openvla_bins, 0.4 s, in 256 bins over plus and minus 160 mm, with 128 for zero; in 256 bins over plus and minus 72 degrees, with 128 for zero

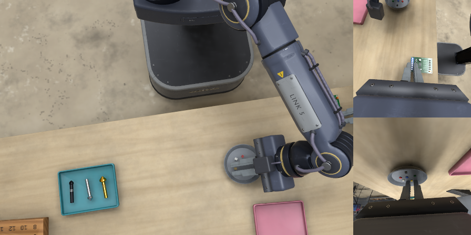R 139 117 749, -64 23 73, 16 97 -17, 9. L 390 1 769, -56 22 80, -15 -97 17, 7. Camera 777, 1 -17 -99

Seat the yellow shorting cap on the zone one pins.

128 128 129 128 128 128 0 128 128 128 128 128 128 0
